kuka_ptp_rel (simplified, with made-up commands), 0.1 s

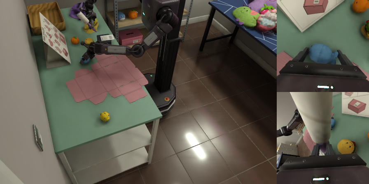R joints 74 77 -91 87 -39 54 -99, 508 -293 952, 18 87 -45, 65 -45 -61, 20. L joints 46 3 -44 54 -48 -37 -142, 638 -81 806, 35 -45 -82, -79 -62 0, 98. Torso joints 721. Base. Camera 849 1379 2015, -29 -59 -75, -92 40 4

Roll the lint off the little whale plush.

R: GRIP(0.3)
L: GRIP(109.7)
